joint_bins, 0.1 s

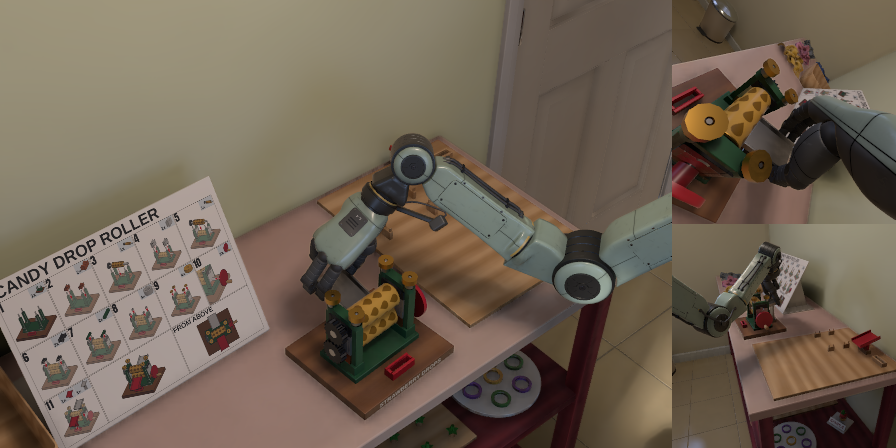R joints -26 37 88 23 -90 -59, 660 375 123, 32 -3 -95, 7 100 -1, 52, tips 20 20 149, 30 91 150, 8 91 150, -14 52 68. Torso joints 631. Base. Camera -197 1321 1358, 51 -56 -66, -74 -67 0

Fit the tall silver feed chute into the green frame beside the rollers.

128 128 128 128 128 128 82 127 122 130 128 131 129 128 131 129 128 128 128 128 128 128 128
